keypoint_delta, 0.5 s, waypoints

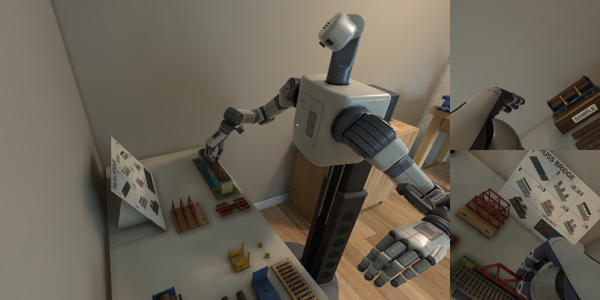R -41 619 964, 2 100 -3, -90 0 -44, 0, tips 15 41 124, 21 56 124, 5 56 123, -10 40 66, -22 39 59. L 313 450 290, -52 82 -24, 74 58 34, 96, tips 15 12 123, 21 -106 124, 4 -106 125, -13 -107 122, -28 -104 102. Base. Camera 778, 0 51 86, 100 -1 0

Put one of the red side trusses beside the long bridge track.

R500509500497499498505499502t501506498i500498499m500498499r500500500l500500500 L500500500 B500500500
